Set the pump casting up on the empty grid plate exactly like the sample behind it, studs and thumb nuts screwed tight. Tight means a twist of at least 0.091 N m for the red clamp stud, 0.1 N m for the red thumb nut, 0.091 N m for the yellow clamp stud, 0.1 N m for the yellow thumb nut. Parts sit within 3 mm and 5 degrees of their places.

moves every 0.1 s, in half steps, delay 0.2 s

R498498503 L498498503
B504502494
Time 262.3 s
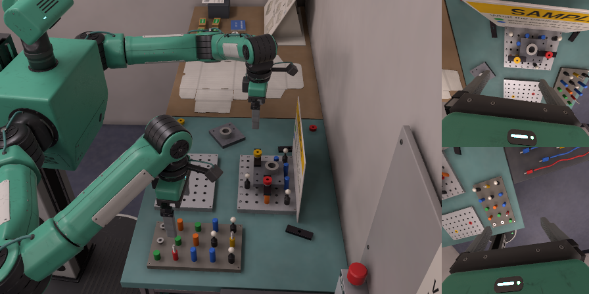C541 R473692413499600500484500401110e402675368 L522701515500600500484500401110e485685593

B511508482
B518513472
B518512473
B510506485
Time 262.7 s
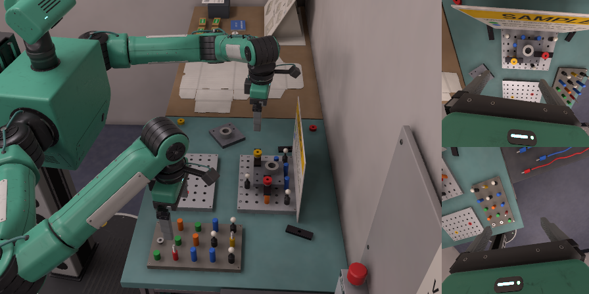C541 R472692410499600500479500402110e399675368 L526701509500600501479501402110e493685589

R493496500
hold
hold
hold
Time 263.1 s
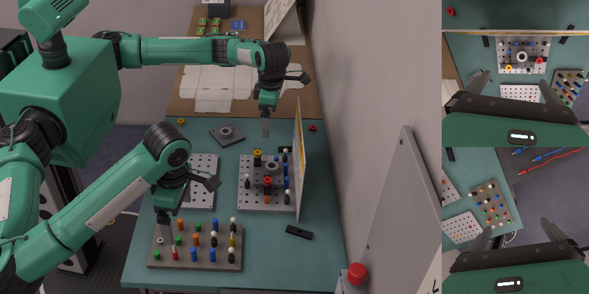C541 R471691408499600500476500403110e397675368 L528701506500600501476501403110e498685586

hold
hold
hold
L495496501
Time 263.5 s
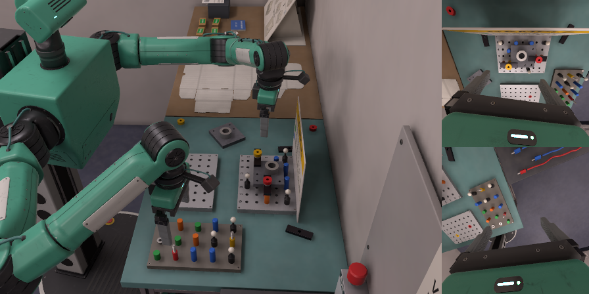C541 R472692408499600500476500403110e398675368 L529702506499600501476500403110e498685586

hold
R500500504500500500460
R509512512500500500460e508498502
R519526523500500500460e513486506
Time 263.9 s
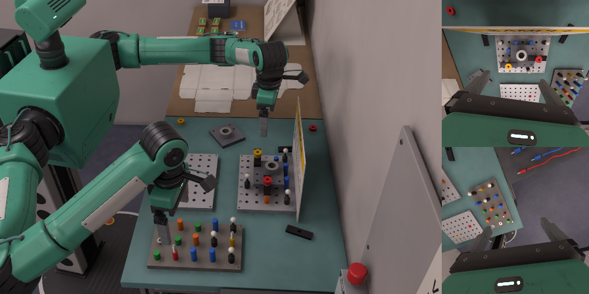C541 R472692408499600500476500403095e398675368 L528701506500600501476501403110e498685586

R534546537500500500460e523482509 L498498503
R549566551500500500473e543498514
R558580559e560518520
R563588562e569528525
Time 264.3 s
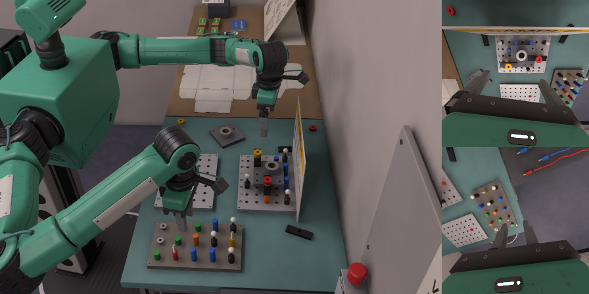C541 R479702415499600500476500403028e403673370 L528701506500600501476501403110e498685586

R564592565499500497500e570528531
R563590566
R557584560
R550578552
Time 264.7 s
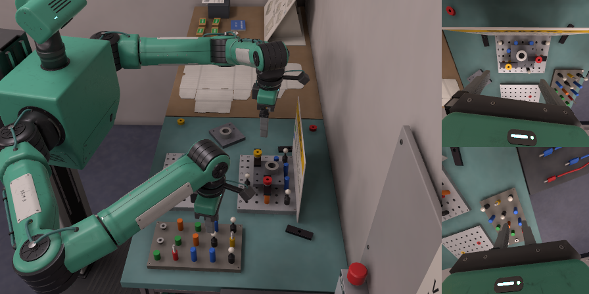C541 R493723429499600500476499403028e418679377 L528702506500600501476501403110e498686586

R535564535
R518544520
R506522509
hold
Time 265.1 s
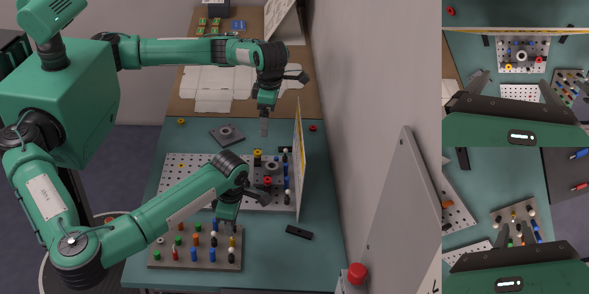C541 R502738437499600500476499403028e427685382 L528701506500600501476500403110e498685586

hold
hold
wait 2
R498496503
hold
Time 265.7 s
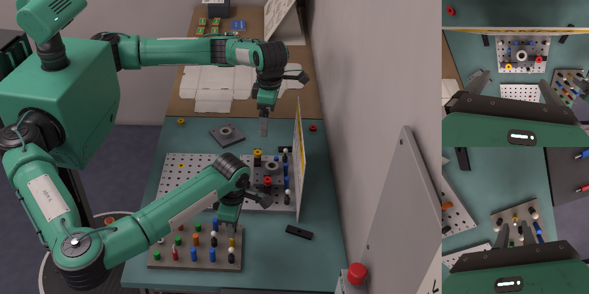C541 R502739437500600500476500403028e427686382 L528701506500600501476500403110e498685586

R498496503
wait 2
R499514502
R497534501
R497548501
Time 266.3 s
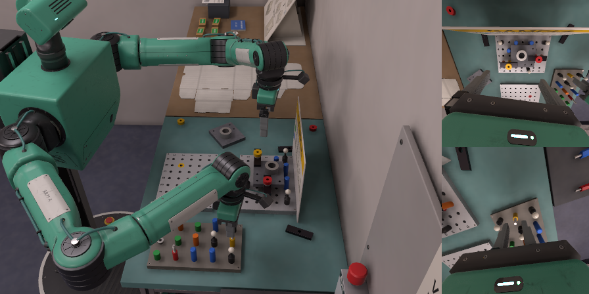C541 R502739438500600500476500403028e427686382 L528701506500600501476500403110e498685586

R499550502
R498540503
R496526502
R499510502
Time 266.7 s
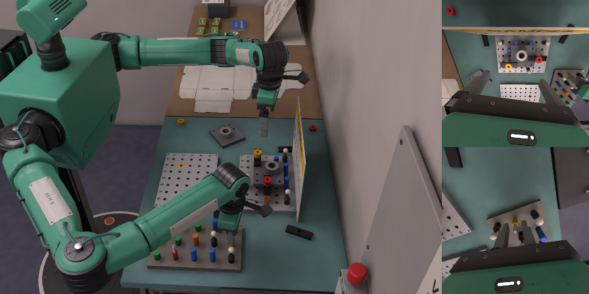C541 R502749438500600500476500403028e427691382 L528701506500600501476500403110e498685586

R499502502
hold
R497498501500500500472
hold
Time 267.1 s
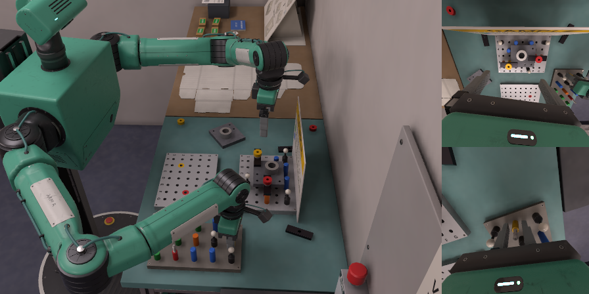C541 R502752438500600500476500403028e427692382 L528701506500600501476500403110e498685586

hold
hold
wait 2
R498484503
R497466505500498500500
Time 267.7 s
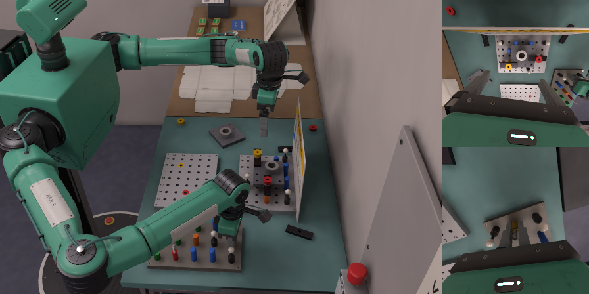C541 R501752437500600500476500403013e427692382 L528701506500600501476500403110e498685586

R492444514500486500500
R484432530500472500500
R468442560500460500500
R453460589500450500500
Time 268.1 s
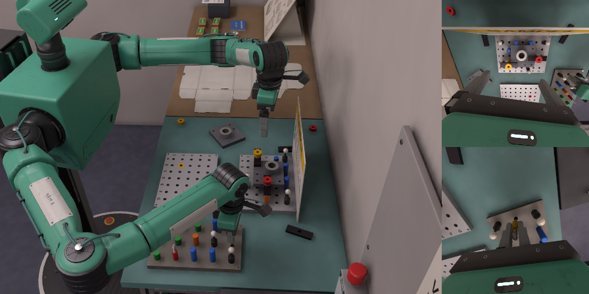C541 R500743439500600500484500401013e427688382 L528701506500600501476500403110e498685586

R448478604500446500500
R444492607499446502500e541492532
R444498607499446502500
R444498607500446500500
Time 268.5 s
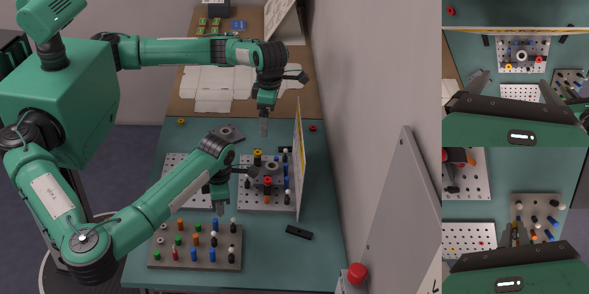C541 R490736459500600500522500402013e434685387 L528701506500600501476500403110e498685586

R443498608502446501500
R444498607502446501500
R444498607500446500500
R444500607500446500500
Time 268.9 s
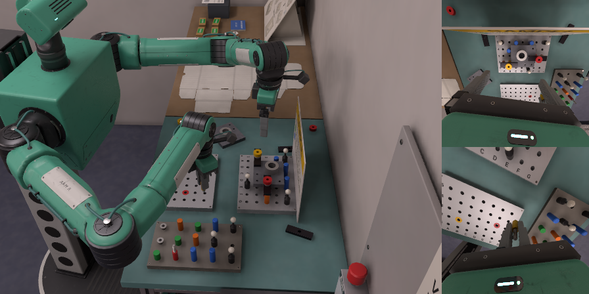C541 R478736483500600500560500420013e445685399 L528701506500600501476500403110e498685586

R444504607502446501500
R446510601502446501500
R455530585500450500500e540514576
R466548564500458500500e527526559
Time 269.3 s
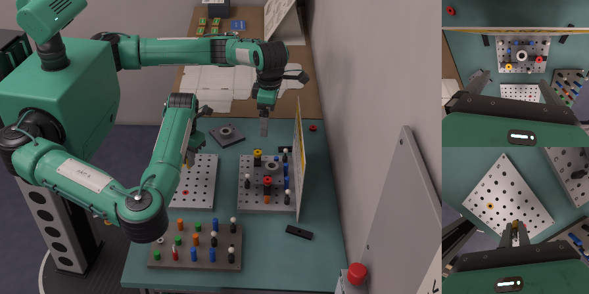C541 R466737506499600500588500452013e457686417 L528701506500600501476500403110e498685586

R479546534502474501500e512530531
R491536511503486499500e501522505
R497518501
hold
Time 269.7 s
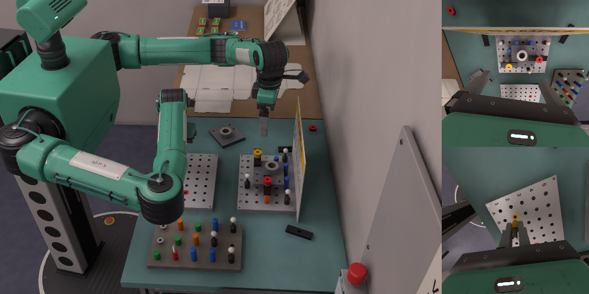C541 R460746518499600500597501477013e461691425 L528702507500600500476500403110e498685586

hold
hold
R499502502
R501508503
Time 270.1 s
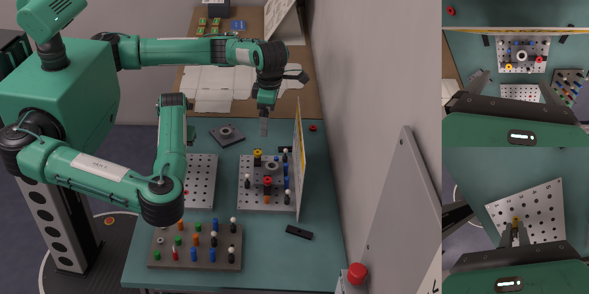C541 R460747518500600501598500478013e461691425 L528701506500600500476500403110e498685586

R500510500
R500508500
R497504501
hold
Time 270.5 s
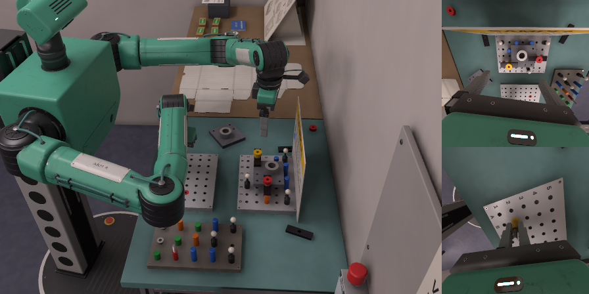C541 R460749518500600500598500478013e461692425 L528701506500600500476500403110e498685586

hold
R499500502500550500500
R499500502500600500500
R499500502500614500500
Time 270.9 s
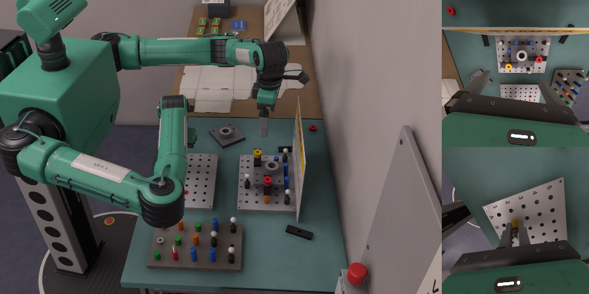C541 R460750518500600500593500463013e461693426 L528701506500600501476500403110e498685586

R499500502500614500500
R499500502500614500500
R499500502500614500500
R499500502500614500500
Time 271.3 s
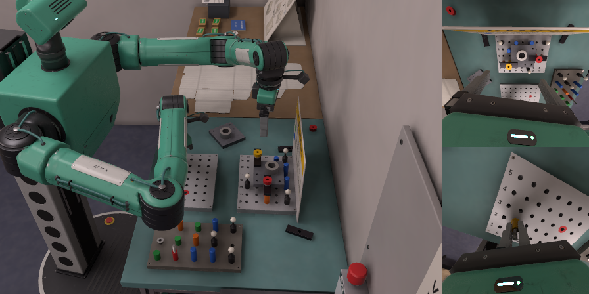C541 R460750518500600500531500405013e460696426 L528701506500600501476500403110e498686586

R499500502500614500500
R499500502500616500500
R499500502500616500500
R499500502500614500500e496526500
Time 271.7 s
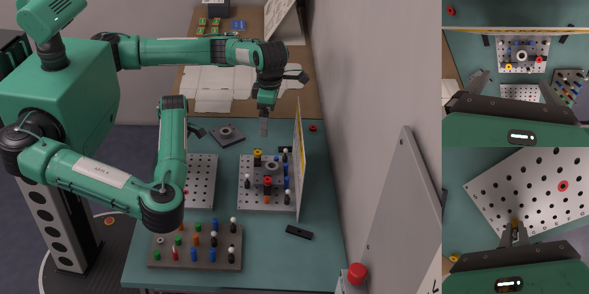C541 R460750518500600500447500415013e460699426 L528701506500600501476500403110e498686586

R499500502500614500500
R499500502500614500500
R499500502500614500500
R497500501500614500500
